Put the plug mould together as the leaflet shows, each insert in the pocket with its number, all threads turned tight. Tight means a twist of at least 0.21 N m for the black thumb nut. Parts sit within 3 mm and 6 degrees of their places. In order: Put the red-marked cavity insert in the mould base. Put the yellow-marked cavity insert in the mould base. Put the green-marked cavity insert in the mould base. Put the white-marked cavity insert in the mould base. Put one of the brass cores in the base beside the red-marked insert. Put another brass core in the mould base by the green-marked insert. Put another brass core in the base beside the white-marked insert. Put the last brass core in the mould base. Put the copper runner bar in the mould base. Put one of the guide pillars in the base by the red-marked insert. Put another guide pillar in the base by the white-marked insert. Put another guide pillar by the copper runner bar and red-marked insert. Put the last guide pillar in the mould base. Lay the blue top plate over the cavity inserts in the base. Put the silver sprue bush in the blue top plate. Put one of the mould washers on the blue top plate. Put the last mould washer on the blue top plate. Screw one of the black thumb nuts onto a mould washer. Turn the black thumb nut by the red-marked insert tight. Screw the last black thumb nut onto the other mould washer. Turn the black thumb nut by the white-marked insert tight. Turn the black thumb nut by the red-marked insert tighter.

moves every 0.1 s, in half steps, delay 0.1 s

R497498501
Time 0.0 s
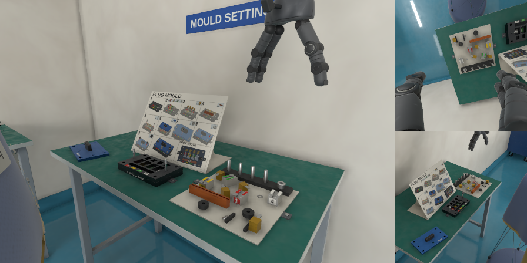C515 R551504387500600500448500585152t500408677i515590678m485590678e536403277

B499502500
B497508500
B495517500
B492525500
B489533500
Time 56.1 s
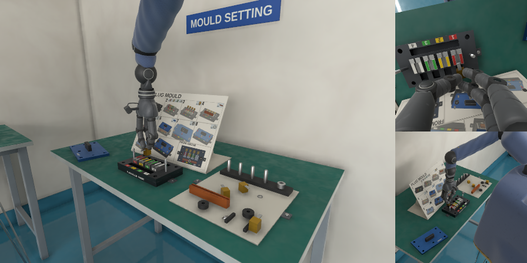C515 R454569460496600504445495583000t500491676i515512679m485504675e492448362

R498512499500508500500
R496510500
R496508500
R497508501
R497510501
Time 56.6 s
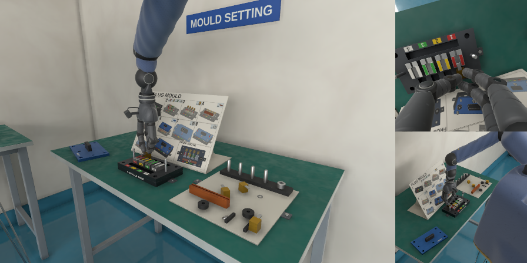C515 R454572460496600504448495585000t500491676i515512679m485504675e492451362

R497508501
R497506501
hold
hold
hold
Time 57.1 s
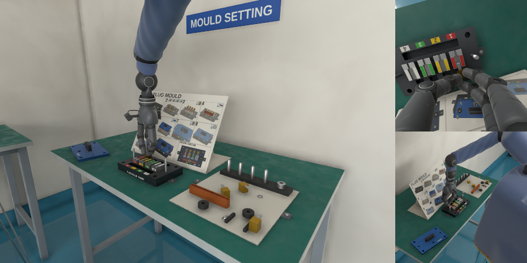C515 R454574460496600504448495585000t500491676i515512679m485504675e492452362

R498498499
Rt500507496i500492496m500501500
Rt500498499i500499498m500507502
Rt500492501i500503499m500511503
Rt500491501i500504499m500510502
Ri500504500
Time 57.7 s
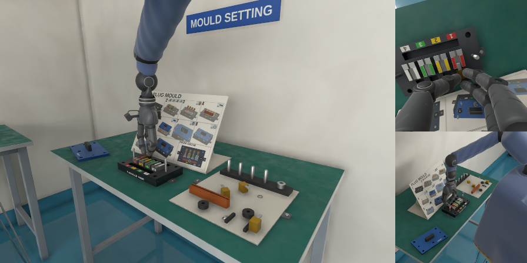C515 R454574459496600504448495585003t500487676i515513678m485511678e492452362

hold
hold
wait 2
R500484500m500501500e500488496
R507472495500496500500
R528466481500488500500
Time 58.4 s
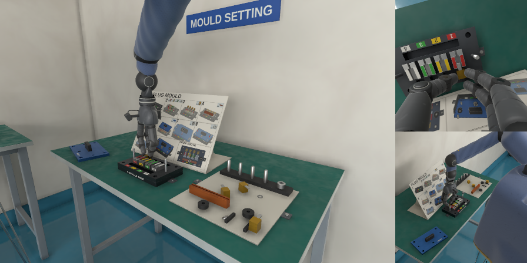C515 R454573459496600504448495585011t500482676i515516678m485516678e492451362

R551466464498478499500
R574472451498470499500
R586478442498464499500e501472430
R591482438499462497500e499470431
R592484439499462497500
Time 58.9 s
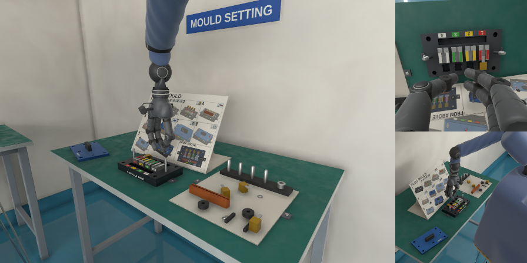C515 R470566449496600503430495571012t500482676i515516678m485517678e493444348

R590488439499462497500
R592492439499462497500
R593494437497462496500e494484451
R593494437497460496500e494484456
R592494439499460497500e494488460
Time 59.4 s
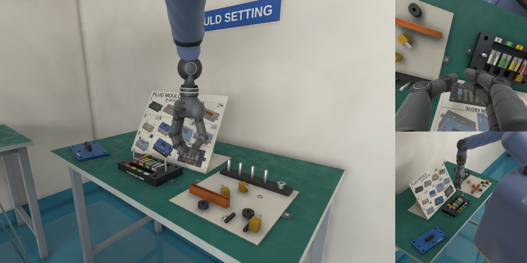C515 R495564432497600501409497542012t500482676i515516678m485517678e492439331

R591496438499462497500e494494460
R591498438499462497500e494494465
R591500438500462496500e495496472
R585502444500464496500e496500478
R571502452499468497500e498500487
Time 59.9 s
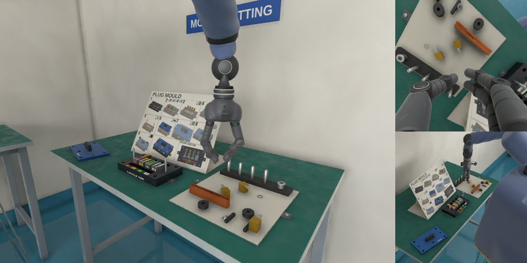C515 R523564413498600500400498503012t500482676i515516678m485517678e490435319

R551504464499478497500
R530506478499486497500
R512504491
R501498498
hold
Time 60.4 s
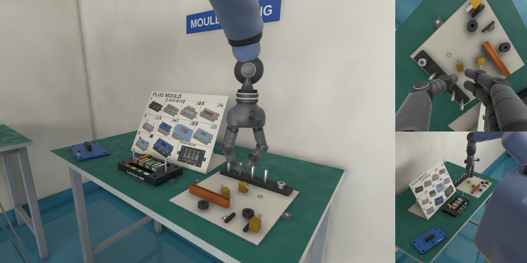C515 R534566406499600500401499488012t500482676i515516678m485517678e490436318

hold
R496510503499500497500
R496524503499498497500
R496530503501498498500
R499526502
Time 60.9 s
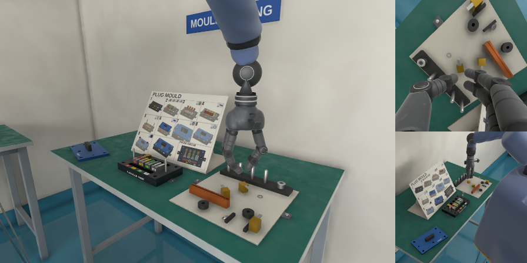C515 R534569407500600499401500488012t500482676i515516678m485517678e490437319

R497524501
R497520501
R497516501
R497512501
R497506501
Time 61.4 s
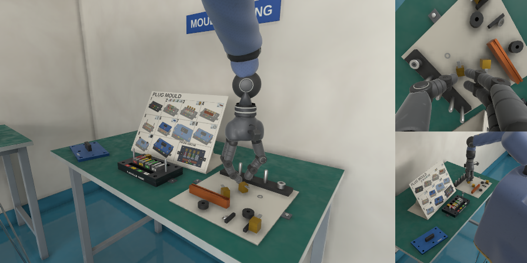C515 R534576407500600500401500487012t500482676i515516678m485517678e491441319

R498504499
hold
hold
Rt500504500i500496500m500496500
Rm500495500
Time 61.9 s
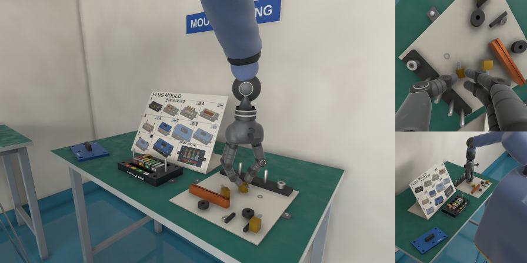C515 R534577407500600500401500487012t500482676i515516678m485517678e491442319

Rt500505500i500495500m500495500
Rt500505500i500495500m500495500
Rt500505500i500495500m500495500
Rt500505500i500495500m500495500
Rt500503498i500497498m500498498
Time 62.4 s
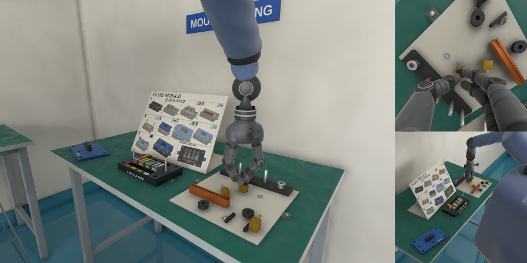C515 R534577407500600500401500487000t500489677i515510679m485509678e491442319

Rt500507496i500493496m500495497
Rt500512494i500490495m500493496
Rt500511494
hold
hold
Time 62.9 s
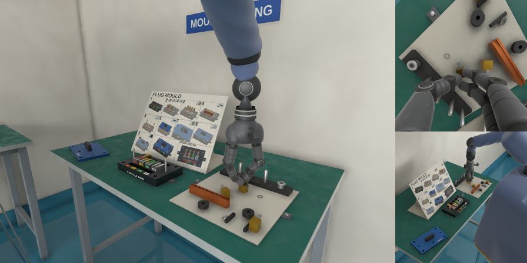C515 R534577407500600500401500487000t500491676i515511679m485504675e491442319

R495484502
R490472506500502500500e499486502
R473464517500510500500
R452464531500518500500
R432468545500528500500
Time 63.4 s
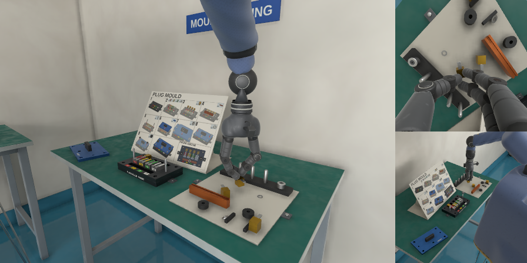C515 R530572409500600500400500492000t500491675i515512679m485504675e490439319

R418470555499534502500
R409476558498538504500e505500532
R409480560499538502500e505500537
R408482561501538503500e505504537
R409484558501538503500e506512535
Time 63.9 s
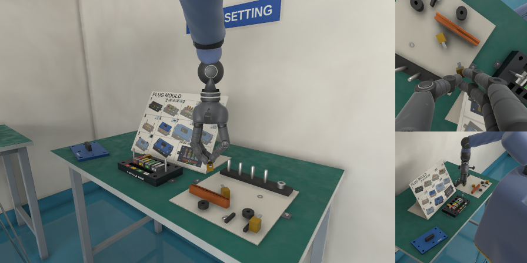C515 R508566424500600500403500525000t500491675i515512679m485504675e491438325

R409486558501538503500e506510544
R408490557501538503500e506512544
R406490560501538503500e506516549
R406490560501538503500e505514550
R409492560501538503500e503514558
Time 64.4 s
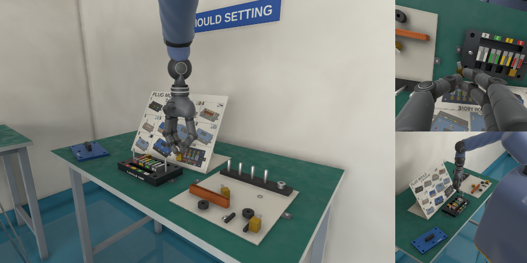C515 R484564439499600501418498557000t500491675i515512679m485504675e492440337

R409496558501538503500e502518560
R415504552501534503500e502518551
R429510543501528503500
R453514529502518501500
R475516516502510501500
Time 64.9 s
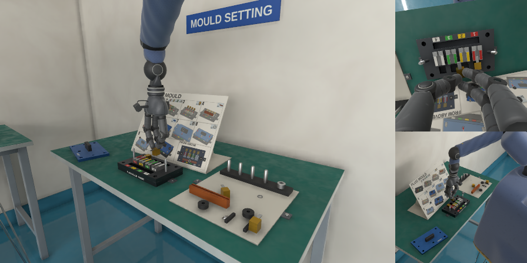C515 R462565453498600502439497579000t500491675i515512679m485504675e493444353

R487510507
hold
hold
hold
R500502500501502503500
R503510499502504505500
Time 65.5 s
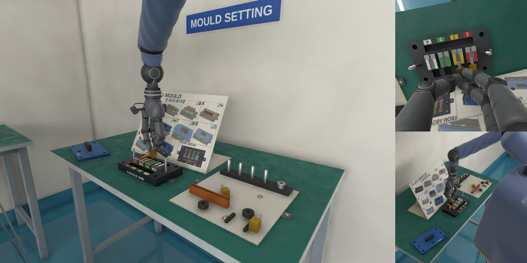C515 R460567454497600503441496581000t500491675i515512679m485503675e493446355

R501514498503504506500
R498514499
R497512501502502501500
R497508501
R497508501
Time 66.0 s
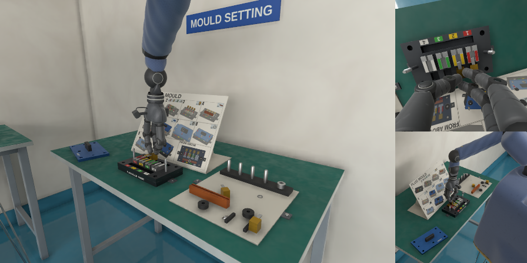C515 R461571454493600505444492582000t500491675i515512679m485503675e493450353

R497508501
R497508501
R497506501
hold
hold
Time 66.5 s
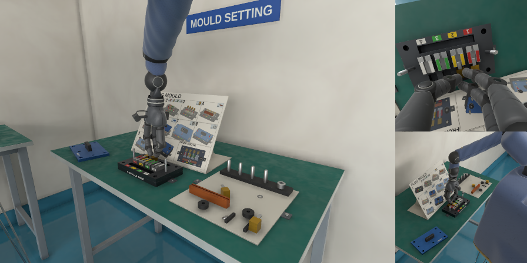C515 R461574454493600505444492583000t500491675i515512679m485503675e493452353

hold
Rt500508496i500490495m500498499
Rt500502499i500496497m500504501
Rt500494501i500502499m500510503
Rt500492502i500504500m500512503
Rt500491502i500505501m500509502
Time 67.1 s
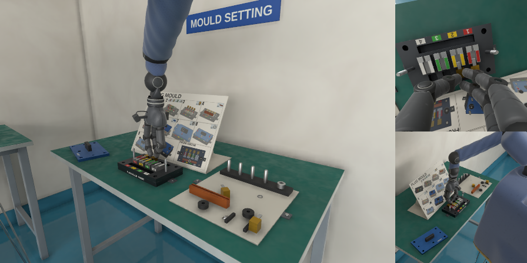C515 R461574454494600505444492582003t500487676i515513678m485511678e493452353

Rt500496501
Ri500501500
hold
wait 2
R499482497500496500500i500501500
R505468491498492499500e500474491
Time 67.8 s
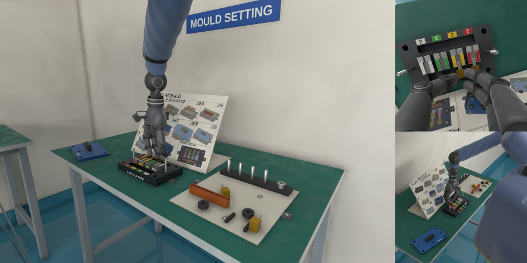C515 R461573454493600505443492582011t500482677i515516678m485516678e493451352

R519458474498474499500
R531460455498456499500
R542468439501442498500
R549472431501434498500e495466438
R553480428499430497500e494466440
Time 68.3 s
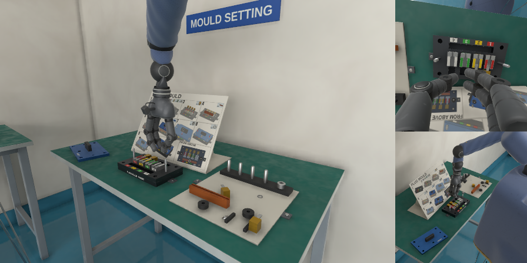C515 R469565443493600503418493557011t500482677i515517678m485516678e493444343

R552484430499428497500e493474446
R552486430499428497500e492476443
R553490428499430497500
R553492427499428497500
R551492427499428497500
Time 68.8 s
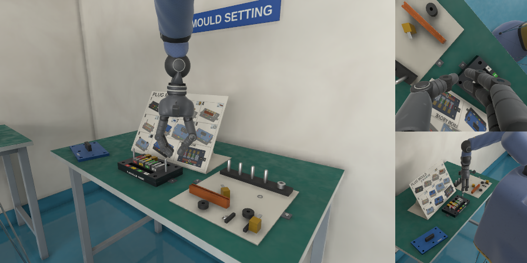C515 R484562424495600499400495495011t500482677i515517678m485516678e491436327

R551494427499428497500e488486446
R550496429499430497500e487484445
R550496429501430498500e485488444
R552496426501428498500e483492439
R552496426501428498500e482494440
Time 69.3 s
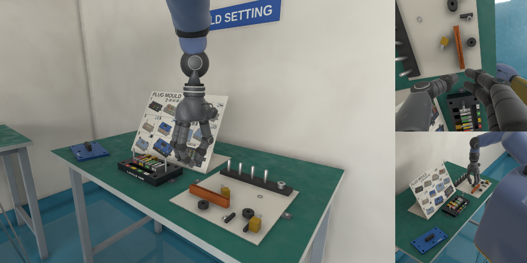C515 R500561402498600497430497429011t500482677i515517678m485516678e486431307

R551500427501428498500e482498445
R550500429501430498500e482502445
R553500428501430498500e481500447
R551500427501428498500e480500448
R551502427501428498500e480500453
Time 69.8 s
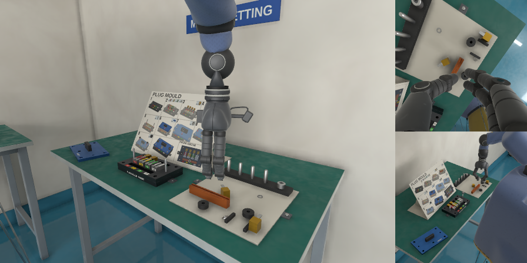C515 R513562384500600498482498402011t500482677i515517678m485516678e482430295

R551504427500430500500e483504459
R550504429502430501500
R547504434502434501500e485530456
R541506441500442500500e489554458
R528508456500458500500e493544471
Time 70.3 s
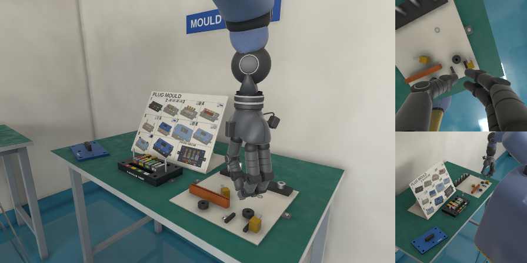C515 R527564365499600500544500410011t500482677i515517678m485516678e477432282

R517508473501474498500
R506502489499486497500
hold
hold
hold
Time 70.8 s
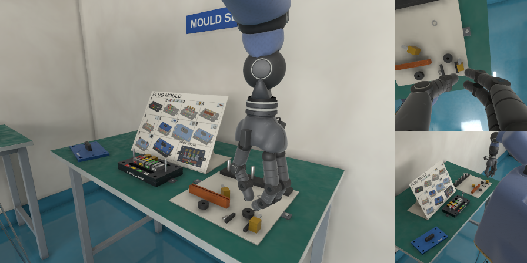C515 R531566360500600500559500419011t500482677i515517678m485516678e475437277

R498510504
R498524504
R498528504500502500500
R498526504
R496524503
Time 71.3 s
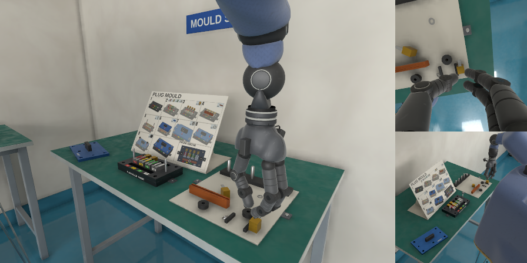C515 R531571361500600500558500419011t500482677i515517678m485516678e476439279

R496522500e504524502
R497516501e503528499
R497512501e503526499
R497506501
R496504500
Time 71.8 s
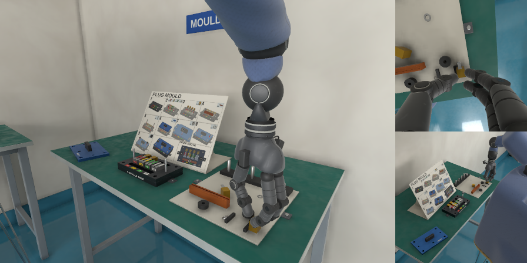C515 R531577361500600500558500419011t500482677i515517678m485516678e477444279

R497500501
hold
Rt500506500i500494500m500494500
hold
Rt500506500i500494500m500494500
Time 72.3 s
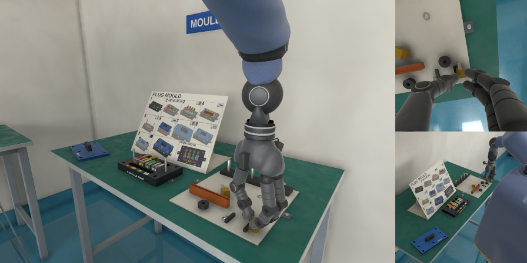C515 R531577361500600500558500419003t500486677i515513678m485512678e477445279

Rt500506500i500494500m500494500
Rt500504499i500496499m500497499
Rt500508496i500493497m500494497
Rt500511494i500489495m500492496
Rt500512493i500488494m500492496
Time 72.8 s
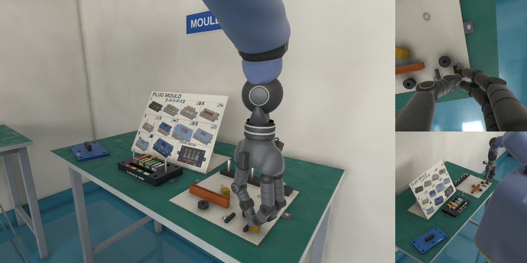C515 R531577361500600500558500419000t500491676i515511679m485506677e477445279

Rt500512494
R496488503
R495474504500502500500
R487458516500514500500m500496498
R473450533498534499500
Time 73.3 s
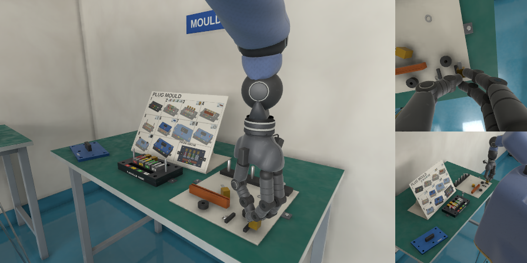C515 R530574362500600500557500418000t500492676i515512679m485504676e477444278

R462450550498550499500
R454456564498562499500
R451464569500568500500e517494536
R449472568499570502500e518490542
R447474572499574502500
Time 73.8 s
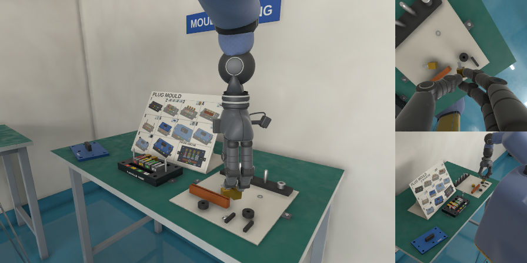C515 R519563376500600499508499400000t500492676i515512679m485504676e479441283

R448478570498572499500
R447480569498572499500e519498544
R446482571499572502500e519476561
R447482572499574502500e518474562
R447484572499574502500e518494555
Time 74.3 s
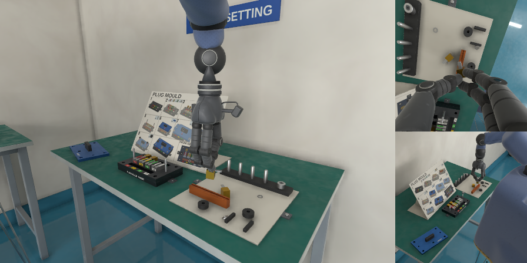C515 R506559395499600498444498417000t500492676i515512679m485504676e484438296

R447488572500574500500e516500550
R448490570502572501500e512480557
R448492570501572503500e512480561
R447490572499574502500e514500558
R446494571499574502500e513512555
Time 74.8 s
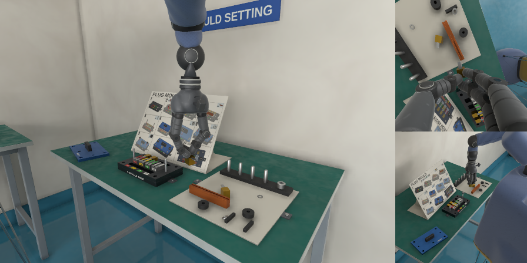C515 R493557414497600499404497471000t500492676i515512679m485504676e488433313

R447498569500572500500e513518552
R447500569502572501500e511520551
R447502569501572503500e511522551
R448506570501572503500e510528558
R446512571502574501500e509532559
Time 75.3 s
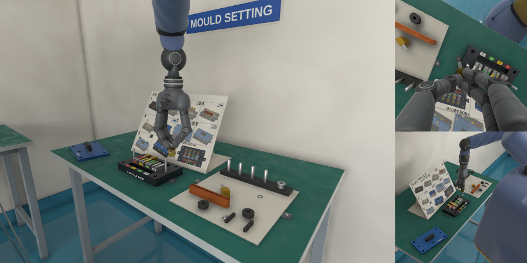C515 R479557433496600501408496538000t500492676i515512679m485504676e491436329

R451520565502568501500e506532556
R456528556502560501500e506536549
R465532543502546501500e504536539
R478532524500526500500
R490522510500512500500
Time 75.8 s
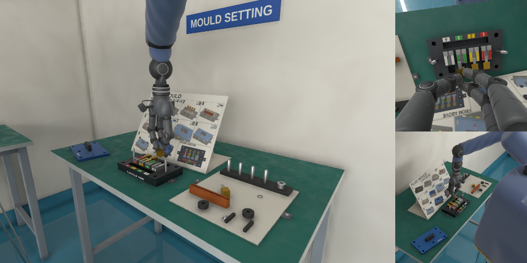C515 R468565447497600504440495580000t500492676i515512679m485504676e493444344

R495508504
hold
hold
R497504501
R496510503496498500500
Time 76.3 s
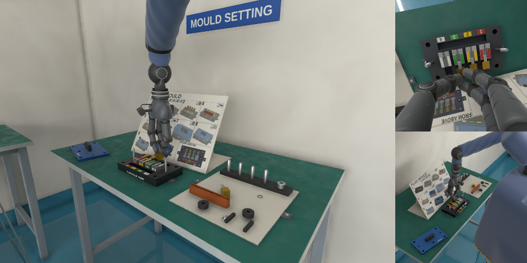C515 R467567448497600504442495581000t500492676i515512679m485504676e493447346

R496514503
R497512501496500500500
R498512499
R497508501
R497508501
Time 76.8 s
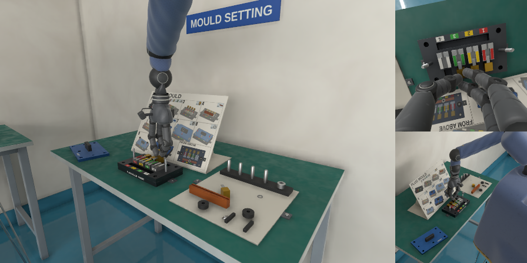C515 R467572448496600501442497581000t500492676i515512679m485504676e493449350

R497508501
R497508501
R497506501
hold
hold
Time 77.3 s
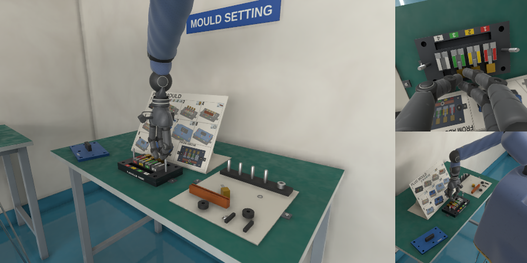C515 R467574448496600501442497581000t500492676i515512679m485504676e493451350

hold
R497498501t500511495
Rt500506497i500491496m500500499
Rt500498499i500498498m500507501
Rt500492501i500503499m500512502
Rt500491501i500504499
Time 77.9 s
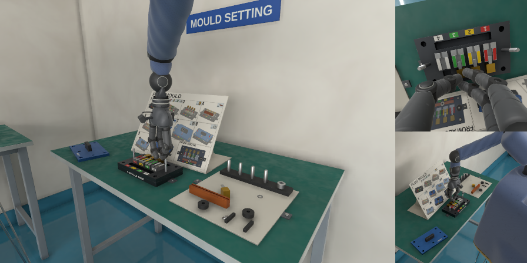C515 R467574448496600501442497581000t500490675i515512678m485507676e493451350

Ri500505500
hold
Ri500501500
hold
hold
R499484497500504500500m500501500
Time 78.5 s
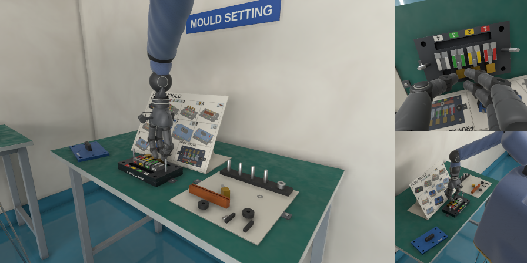C515 R467574448496600501442497581011t500482677i515516678m485516678e493451350

R505470491500510500500
R520464476500526500500e499470463
R537466461500546500500e496452457
R549470447498562499500e497464439
R554476443499570497500e497488426
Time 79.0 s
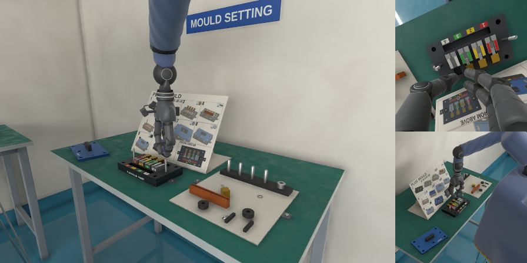C515 R474567442497600502464497593012t500482677i515516678m485517678e493444343

R556486439499572497500e496508423
R558486438498572499500e494508426
R558490438498572499500e492508430
R559490437498574499500e490506438
R558492438498574499500e489486449
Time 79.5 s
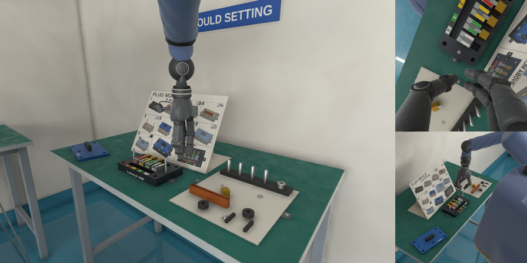C515 R490564425499600502531498595012t500482677i515516678m485517678e492443324

R558494438498574499500e488480450
R558496438498574499500e489498453
R557496437498572499500e489514449
R557498437496572498500e490518451
R558500438496572498500e490518456
